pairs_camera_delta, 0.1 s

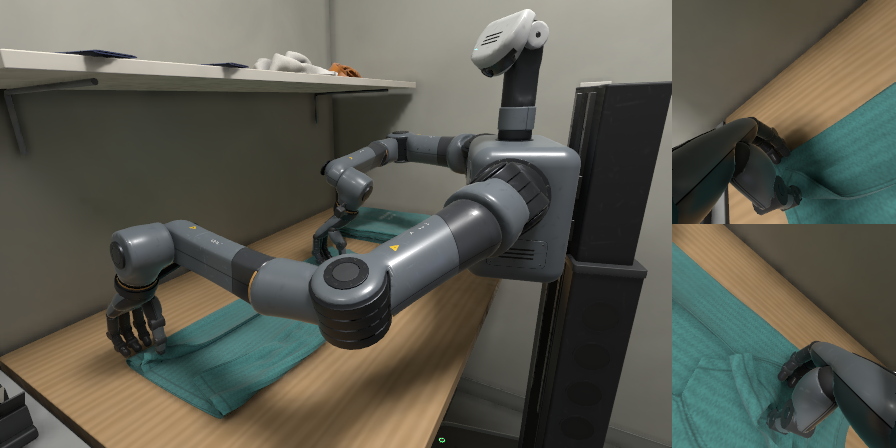R -9 102 1007, 19 96 21, -83 4 56, 42, tips 17 18 124, 26 76 124, 6 76 125, -15 75 121. L -347 224 695, 19 96 22, 83 -4 -56, 42, tips 17 -17 124, 26 -76 124, 6 -76 124, -15 -76 121. Base. Camera 1251, -3 -95 -31

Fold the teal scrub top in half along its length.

R: position x=-9 y=+1 z=-5 rotation rx=+0.0 ry=+0.0 rz=+0.1 grip=-1 thumb thumb_x=+0 thumb_y=+0 thumb_z=+0 index index_x=+0 index_y=+0 index_z=+0 middle middle_x=+0 middle_y=+1 middle_z=+0 ring ring_x=+0 ring_y=+0 ring_z=+0 | L: position x=+4 y=-3 z=+5 grip=-1 thumb thumb_x=+0 thumb_y=+0 thumb_z=+0 index index_x=+0 index_y=+0 index_z=+0 middle middle_x=+0 middle_y=+0 middle_z=+0 ring ring_x=+0 ring_y=+0 ring_z=+0 | base forward=+0 left=+0 turn_left=+0.0
